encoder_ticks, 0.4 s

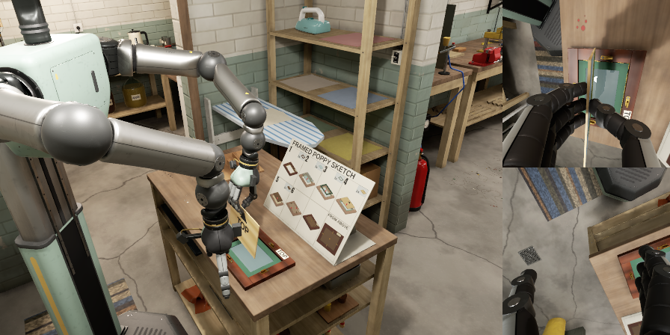R joints 97 31 -125 97 -58 3 43, 526 -196 200, -1 0 -100, -36 93 0, 126, tips 0 -75 145, 23 74 147, 0 74 147, -23 74 147. L joints 80 26 -104 80 -70 9 2, 511 115 175, -21 -16 -97, 76 59 -26, 0, tips 0 10 144, 23 -6 145, 0 -5 147, -23 -4 146. Torso joints 904. Base. Camera 751 -869 878, -17 86 -48, 99 16 -5
3156,2401,622,3148,1388,2082,2539,126,0,-75,145,23,74,147,0,74,147,-23,74,147,2960,2343,866,2964,1251,2152,2076,0,0,10,144,23,-6,145,0,-5,147,-23,-4,146,904,0,0,2048

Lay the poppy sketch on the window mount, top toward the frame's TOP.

3157,2401,622,3150,1387,2082,2540,126,0,-75,145,23,74,147,0,74,147,-23,74,147,2969,2243,823,2855,1250,2203,1950,0,0,-6,136,23,1,142,0,6,142,-23,6,142,903,0,0,2048
